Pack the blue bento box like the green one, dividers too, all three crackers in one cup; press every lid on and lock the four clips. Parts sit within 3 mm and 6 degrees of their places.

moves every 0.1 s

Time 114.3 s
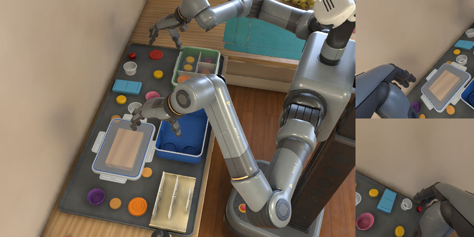C552 R490719512500600500409500541096t517487622i529606624m506607625r482607621e576707558 L488701402500600500591500458096t517513622i529394623m506393625r482393621e558713344

hold
R500497500 L500497500
R500490500e500491500 L500490500e500491500
R500482500e500482500 L500482500e500482500
R501476500e500477500 L501476500e500477500
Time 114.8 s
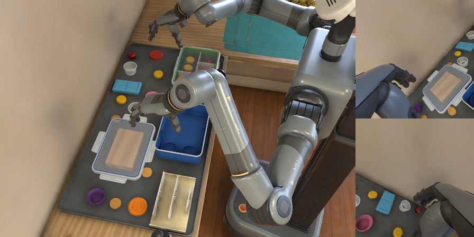C552 R490714512500600500409500541096t517487622i529606624m506607625r482607621e576703558 L488695401500600500591500458096t517513622i529394623m506393625r482393621e558708344

R501475500e500476500 L501475500e500476500
R500476500e500476500 L500476500e500476500
R500482500e501480501 L500482500e501481500
R500490500e501488501 L500490500e501489500
hold
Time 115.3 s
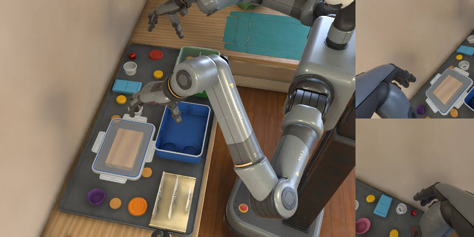C552 R490704512500600500409500541096t517487622i529606624m506607625r482607621e576692558 L488686401500600500591500458096t517513622i529394623m506393625r482393621e558698344

hold
hold
hold
hold
B500500504
B502500515
